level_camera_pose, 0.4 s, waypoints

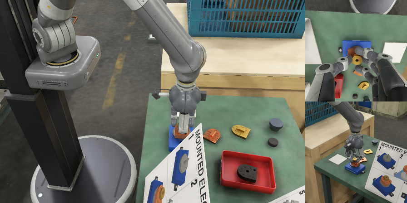R 93 676 645, 0 100 3, 9 -3 100, 24, tips 0 -22 174, 30 6 172, 0 26 178, -30 7 172. Base. Camera 1586, -1 66 75, 100 2 0
R523669411500600503509497600024t500500500i500500500m500500500r500500500 B500500500

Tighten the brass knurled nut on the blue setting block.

R523669412502600502584497555010t500513496i500504503m500484496r500504502
